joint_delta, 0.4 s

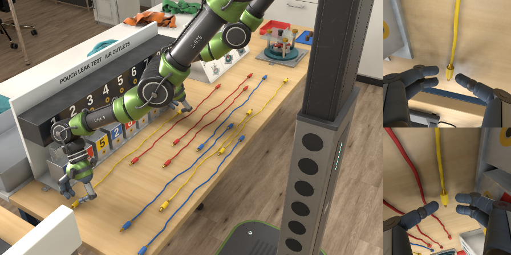R joints -22 27 42 2 -104 35, 508 -99 19, 10 -33 -94, 98 -10 14, 28, tips 0 -23 129, 12 22 130, -12 22 130. L joints 26 30 36 -26 -92 -11, 501 518 18, 11 31 -94, -99 -5 -13, 27, tips 0 23 129, 12 -22 130, -12 -22 130. Torso joints 827. Base. Camera -337 1098 971, 45 -68 -58, -85 -53 -2

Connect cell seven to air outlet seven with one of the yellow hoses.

R491466562475479459500t500500500i500500500m500500500 L500499501500500500501t500500500i500500500m500500500
